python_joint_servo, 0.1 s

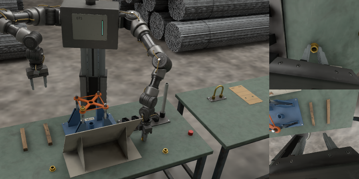R joints 106 40 -116 126 -70 1 147, 430 -271 327, 0 0 -100, 43 -90 0, 60. L joints 68 31 -122 66 -43 -1 57, 511 356 19, 0 0 -100, 95 30 0, 23. Torso joints 916. Base. Camera 1850 148 1230, -84 8 -54, 5 100 7
right.servo_j([1.849, 0.703, -2.033, 2.192, -1.221, 0.014, 2.565])
right.gripper.move(0.060)
left.servo_j([1.178, 0.550, -2.134, 1.145, -0.743, -0.022, 0.991])
left.gripper.move(0.023)
torso.move(0.916)
base.move(0.000, 0.000, 0.000)

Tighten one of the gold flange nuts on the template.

right.servo_j([1.833, 0.663, -2.023, 2.174, -1.217, 0.012, 2.315])
right.gripper.move(0.040)
left.servo_j([1.232, 0.595, -2.112, 1.259, -0.797, -0.063, 1.036])
left.gripper.move(0.001)
